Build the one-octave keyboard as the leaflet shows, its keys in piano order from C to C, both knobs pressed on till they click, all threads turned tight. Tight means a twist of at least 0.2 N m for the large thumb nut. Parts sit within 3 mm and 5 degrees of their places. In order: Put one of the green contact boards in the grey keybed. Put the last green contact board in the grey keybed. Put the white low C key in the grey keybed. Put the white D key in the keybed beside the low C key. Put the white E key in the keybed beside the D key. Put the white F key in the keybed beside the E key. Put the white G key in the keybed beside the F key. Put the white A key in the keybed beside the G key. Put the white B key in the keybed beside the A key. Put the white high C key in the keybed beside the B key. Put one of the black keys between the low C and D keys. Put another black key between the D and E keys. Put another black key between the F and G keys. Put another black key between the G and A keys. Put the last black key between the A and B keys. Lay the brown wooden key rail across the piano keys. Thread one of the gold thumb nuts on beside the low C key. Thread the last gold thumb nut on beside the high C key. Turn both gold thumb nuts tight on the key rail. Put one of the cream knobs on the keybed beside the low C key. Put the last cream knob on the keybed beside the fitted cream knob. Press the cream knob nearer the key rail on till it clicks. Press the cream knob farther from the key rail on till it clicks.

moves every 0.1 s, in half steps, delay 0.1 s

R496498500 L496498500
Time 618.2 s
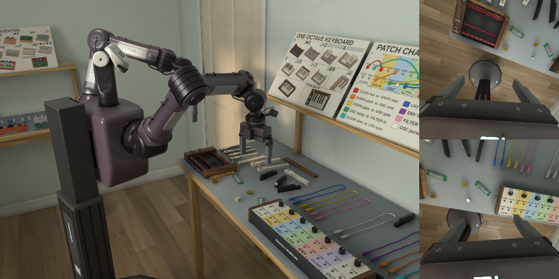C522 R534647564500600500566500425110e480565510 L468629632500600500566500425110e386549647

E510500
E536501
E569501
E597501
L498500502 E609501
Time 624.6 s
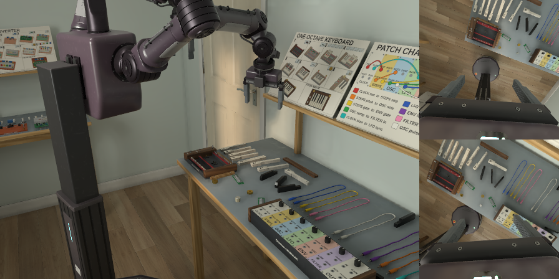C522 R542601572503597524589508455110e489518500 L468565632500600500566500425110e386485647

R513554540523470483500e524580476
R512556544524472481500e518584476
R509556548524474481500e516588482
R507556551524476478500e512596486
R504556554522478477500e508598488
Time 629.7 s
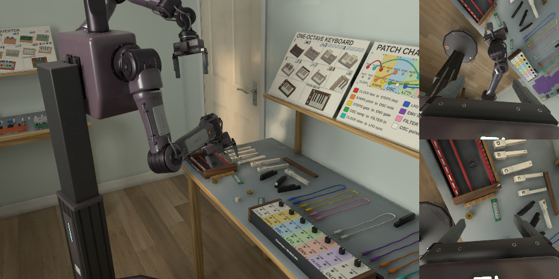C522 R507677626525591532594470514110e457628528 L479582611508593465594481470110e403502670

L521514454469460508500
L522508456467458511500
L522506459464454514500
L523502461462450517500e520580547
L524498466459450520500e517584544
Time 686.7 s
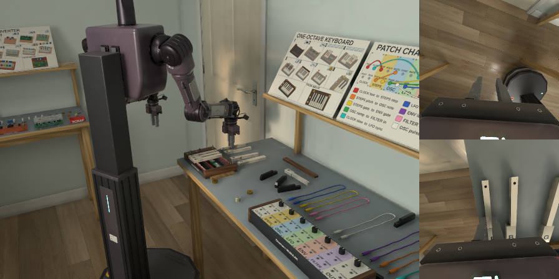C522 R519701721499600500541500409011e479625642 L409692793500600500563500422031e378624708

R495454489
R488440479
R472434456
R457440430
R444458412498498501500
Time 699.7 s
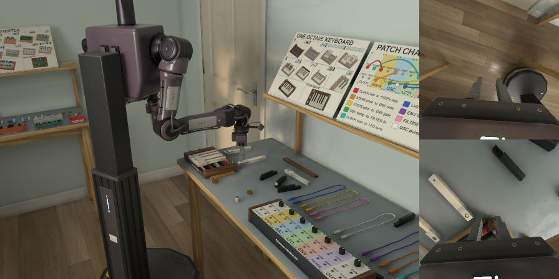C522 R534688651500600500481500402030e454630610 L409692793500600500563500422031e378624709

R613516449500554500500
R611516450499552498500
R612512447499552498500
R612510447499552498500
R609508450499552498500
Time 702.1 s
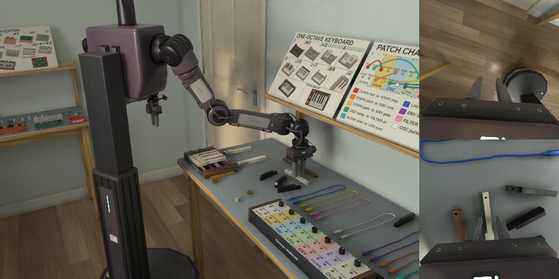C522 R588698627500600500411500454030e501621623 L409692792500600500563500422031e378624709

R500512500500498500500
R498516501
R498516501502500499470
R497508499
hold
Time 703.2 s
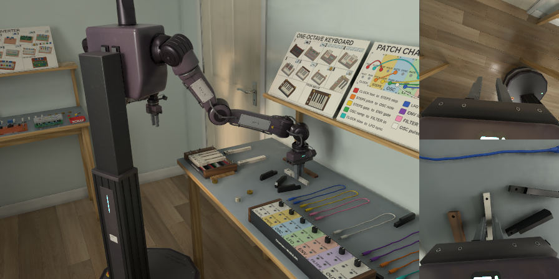C522 R588702628500600501411500454011e502620623 L409692792500600500563500422031e378624709

R494458502500498500500
R483452504500492500500
R459466514500480500500
R434484524500470500500
R409494533498458501500
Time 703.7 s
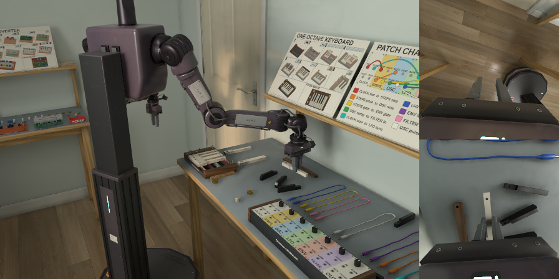C522 R582692630500600501417500444011e491626621 L409692792500600500563500422031e378624709

R393494539498450501500
R386488542500446500500
R386480542501444502500
R386472542501444502500
R389470543500446500500
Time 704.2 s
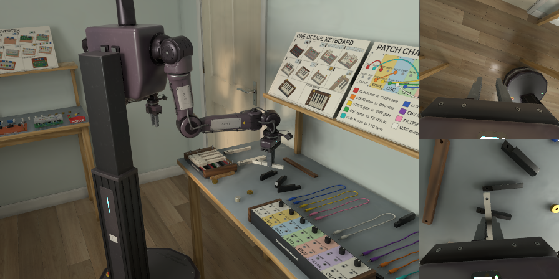C522 R553689641500600500454500411011e464631614 L409692792500600500563500422031e378624709

R389478543500446500500
R387488541501444502500
R386494542501442502500
R386500542501444502500
R389504540501446502500
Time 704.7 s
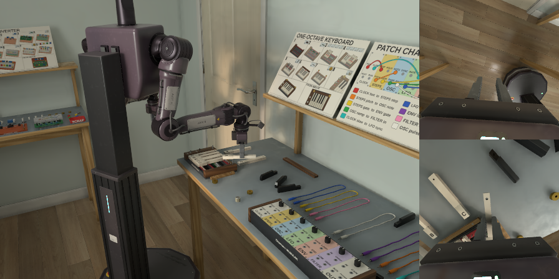C522 R525684652501600500500500400011e448628604 L409692792500600500563500422031e378624709

R400506538500450500500
R418510529500460500500
R441514521501470502500
R469520512501484502500
R488526504500494500500
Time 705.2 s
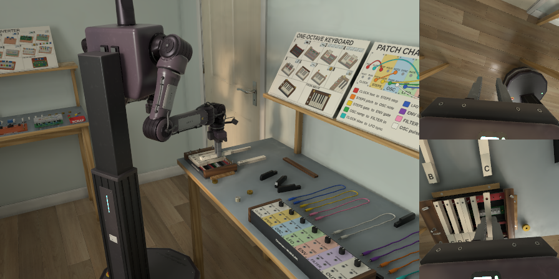C522 R499687662500600500542500409011e445624589 L409692792500600500563500422031e378624709

R497520499
R501510497
R501504497
R501504497
hold
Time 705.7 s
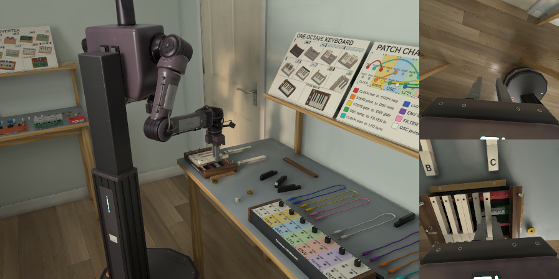C522 R498691662500600500543500410011e445624589 L409692793500600500563500422031e378624709

hold
hold
R499498498
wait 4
R501500497
R502502496
hold
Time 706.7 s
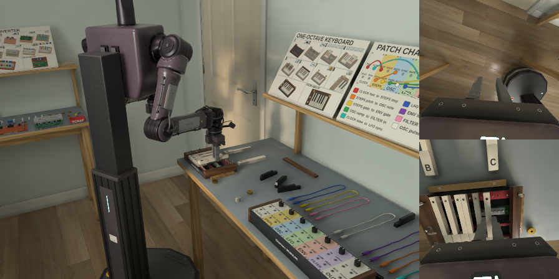C522 R498691662500600500543500410011e445624589 L409692792500600500563500422031e378624709

hold
hold
R499502498500498500500
R499504498
R499504498
R501506497
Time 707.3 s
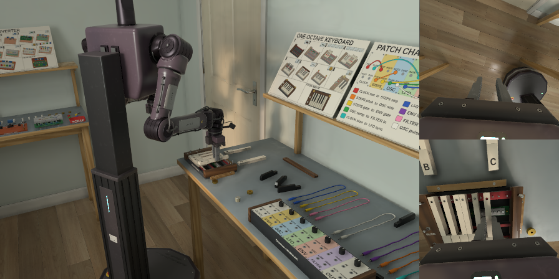C522 R498692662500600500544500410011e445624589 L409692792500600500563500422031e378624709

R501506497
R499506498
R499508498
R499508498
R499512498
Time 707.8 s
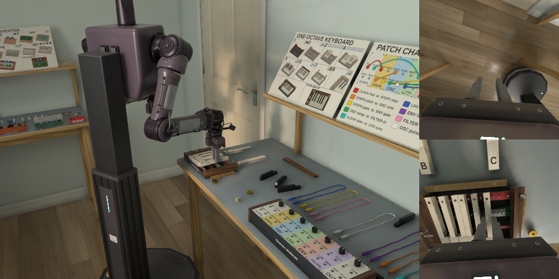C522 R498694662500600500544500410011e445624589 L409692793500600500563500422031e378624709

R499512498
R501508497
hold
hold
R501500497500500500510
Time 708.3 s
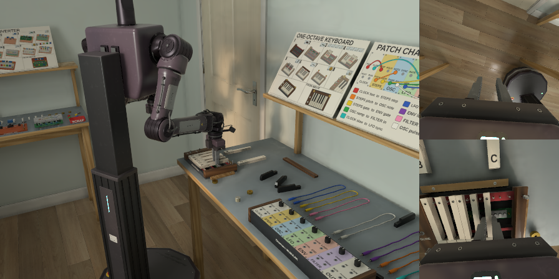C522 R498696662500600500544500410011e446624590 L409692793500600500563500422031e378624709

R501500497500500500505
hold
hold
R501498497
R499486498
R502474499500498500514
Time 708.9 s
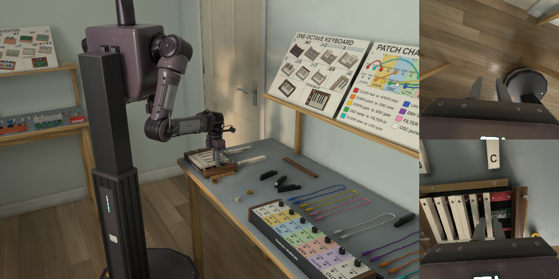C522 R498696662500600500544500410016e446624590 L409692792500600500563500422031e378624709

R512466499500490500500
R523462501500478500500
R538468506500468500500
R546476507500460500500
R538484506500468500500
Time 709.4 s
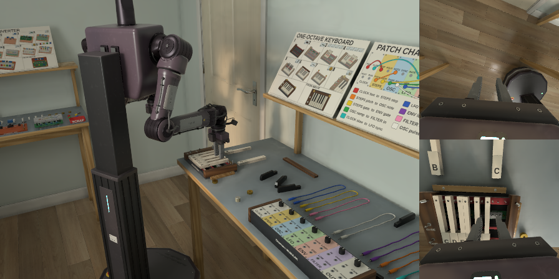C522 R503688663500600500557500418030e445626593 L409692792500600500563500422031e378624709

R523490501500480500500
R511496498500490500500e502504518
R502498499e501502509
Re502502503
hold
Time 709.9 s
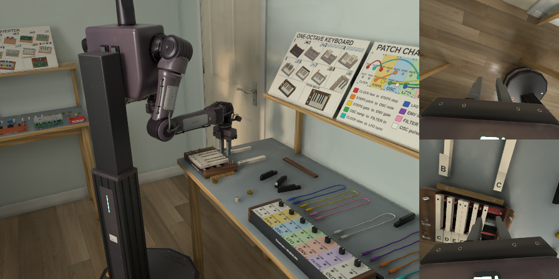C522 R509685664500600500571500429030e446627599 L409692792500600500563500422031e378624709

hold
hold
B500496499
B499489497
B498480494
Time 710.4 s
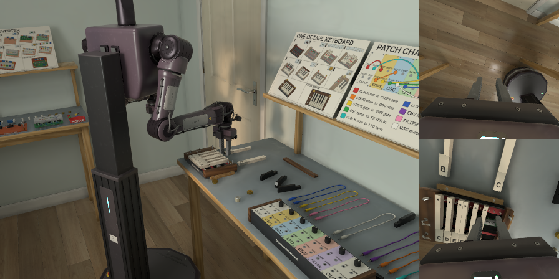C522 R510685663500600500570500429030e448627598 L410693792500600500562499422031e380624708

B497472491
B497465489
B496459487
B495453485
B494448483
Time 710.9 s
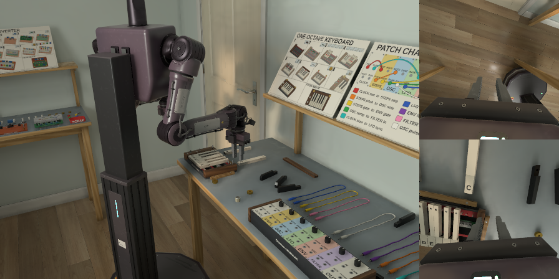C522 R528685644500600500567500426030e462627583 L434692778500600500559500419031e399624695

B494443482
B494440481
B494437480
B493435479
B493434479
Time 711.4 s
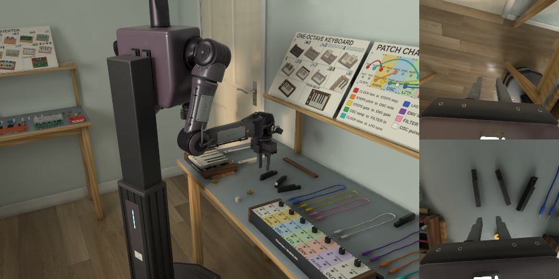C522 R554685613500600500561500421030e483627557 L470692753500600500552500415031e429624673

B493434479
B493435479
B493437480
B493441481
B494444482
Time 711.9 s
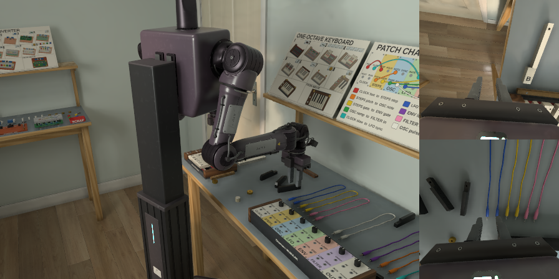C522 R579686577500600500555500416030e504627527 L506692724500600500545500411031e459624648

B495449484
B495454486
B496461488
B497467489
B498474491
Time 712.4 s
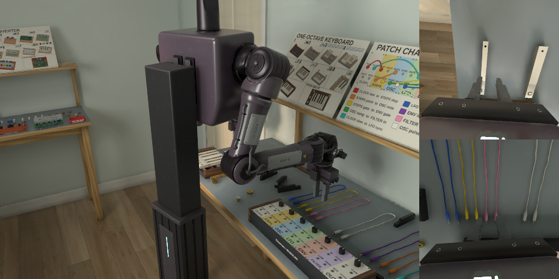C522 R594686552499600500550500414030e517627506 L530692702500600500541500409031e478624629

B498482494
B499490497
hold
hold
hold
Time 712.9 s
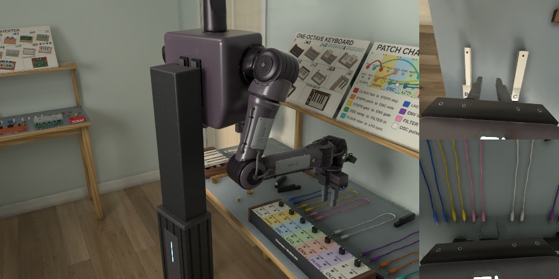C522 R597685547500600500549500413030e519627502 L534692698500600500540500408031e483624625

hold
hold
hold
hold
hold
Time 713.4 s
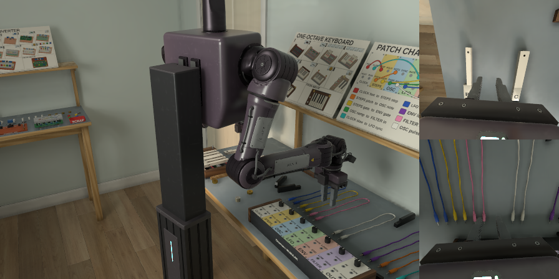C522 R597685547500600500549500413030e519627502 L534692698500600500540500408031e483624625

hold
R510508498501500498500 L496500507
R525516495 L493500518
R552526491502500494500 L489502535500498500500
R580534492505500491500 L486508548
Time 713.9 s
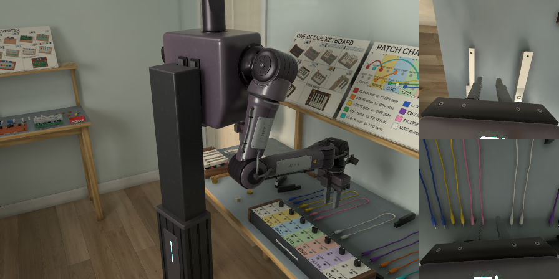C522 R601688546501600501549500413030e521628503 L533693701500600500540500408031e483624627

R604530488506498490500 L486512551
R619520485507498488500 L487514544500498500500
R625516485509500486500 L491514524
R626510483507500485500 L496514505
R626500481507500485500 L497508497
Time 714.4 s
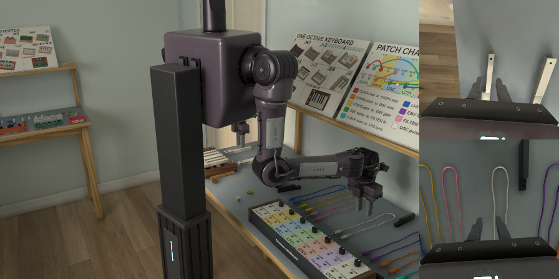C522 R632695544511599507550501413030e539631510 L530697712500600499541499409031e485617637

R625490482506500487500
R610486488505500488500
R591488488506500490500
R557498491504500493500
R528506495501500496500
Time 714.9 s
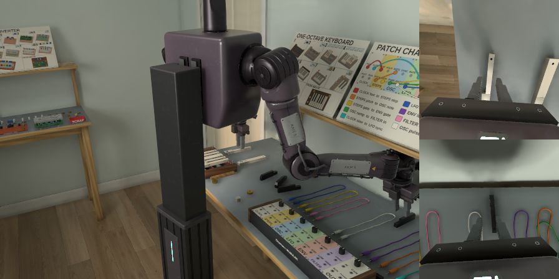C522 R663694540521597513550500414030e564627514 L530698712500600500541500409031e485617638

R508506496
hold
hold
hold
hold
hold
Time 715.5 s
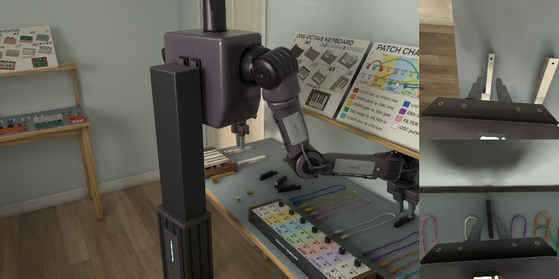C522 R664695540522597513550500414030e565627514 L530698711500600500541500409031e485617638

hold
R497498500
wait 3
R498506499 L498508496
R497512497501498498500 L498516496503500500500
R497514497 L497518497
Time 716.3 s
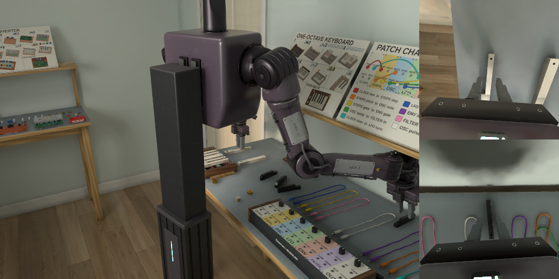C522 R664696540523597513551500414030e565627513 L530700711500600500541500409031e485617638

R497516497500500500470 L497516497500500500469
L498508499
hold
R498498499
hold
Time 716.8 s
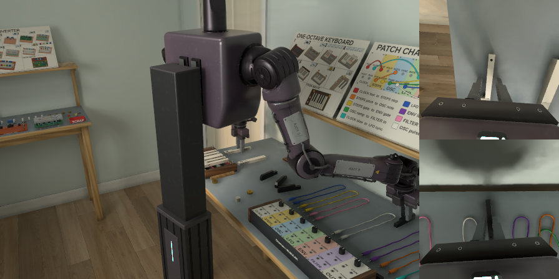C522 R664699540523597513551500414010e565627513 L530702711500600500541500409030e485616639

hold
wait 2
R498496499
R498486499 L498486499
R494474500 L498470496
R475470505499500502500 L495454491
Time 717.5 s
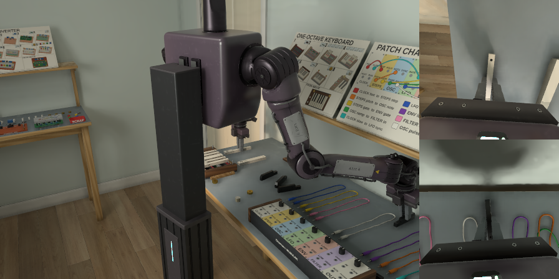C522 R664697540523597513551500414010e565627513 L530700711500600501541501409011e485617637

R447476510498500506500 L488448477
R416486519496500507500 L473458451
R394494523494500510500 L458474423
R379496526493500512500 L446484402500498500500
R375496528494500513500 L441488390
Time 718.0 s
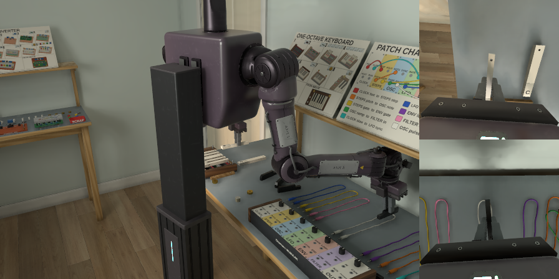C522 R647693544517598510551500414010e551630513 L525691701500600501541501409011e479625624

R373496527494500513500 L439490386497498500500
R375494528493500512500 L441492387497498500500
R379490529495500509500 L442492389
R386480527 L445492394500498500500
R412456520502500501500 L454496412
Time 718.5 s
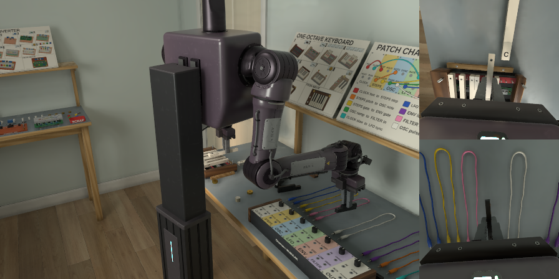C522 R609690552507600504551500414010e527629502 L508687668500600501543500410011e464630586

R442438514503500500500 L464502434
R468446510505500497500 L480512462
R486464507505500494500 L493522486
R497482503504500495500 L498520499
L500510500
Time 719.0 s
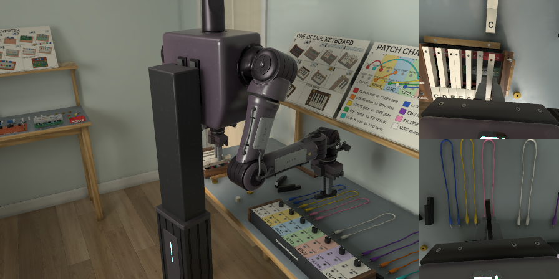C522 R598678555510599507551501414010e520627498 L501690656500600501543500410011e459628578

R500498497 L500504497
L498502496
hold
hold
hold
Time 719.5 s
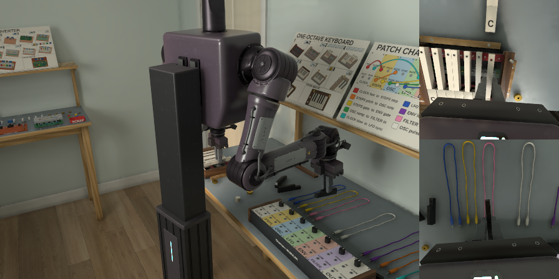C522 R598678556510599508551501414010e520627498 L501692656500600501543500410011e458628578

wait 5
L498500499
L498502499
L498504499500498500500
L498506499
L498506499
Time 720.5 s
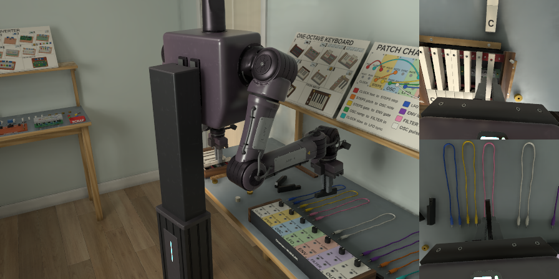C522 R598678556510599508551501414010e520627498 L501692656500600500544500410011e458628579

L498506499
L498508499
L498508499
L498510499
L498512499500502500500
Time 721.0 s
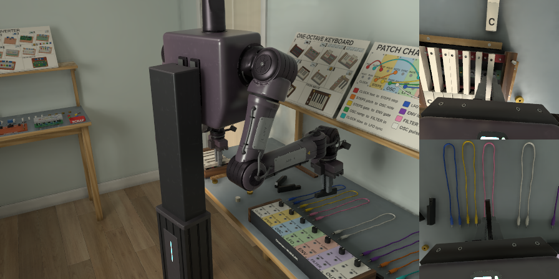C522 R598678556510599508551501414010e520627498 L501694656500600500544500410011e457628579

L498508499
hold
hold
L498500499500500500510
L498500499500500500505
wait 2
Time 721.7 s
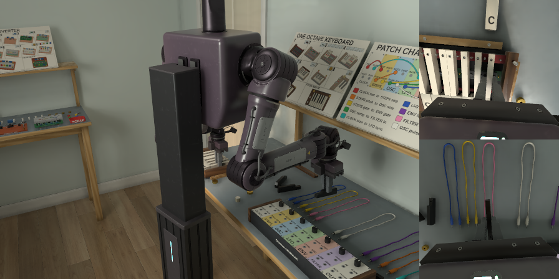C522 R598678556510599508551501414010e520627498 L501696656500600500543500410011e456628580

hold
hold
L500492500
L500480500
L507466504501500498524
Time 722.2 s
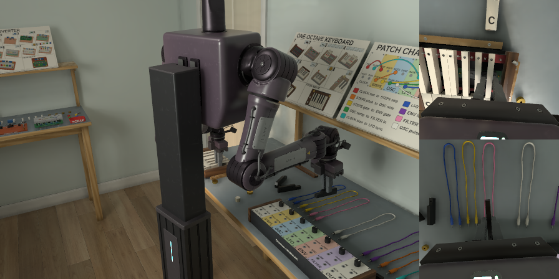C522 R598678556510599508551501414010e520627498 L501695656500600500543500410016e456628580

L522454511503500500500
L549458526504500498500
L576476540
L595496549
L602512552
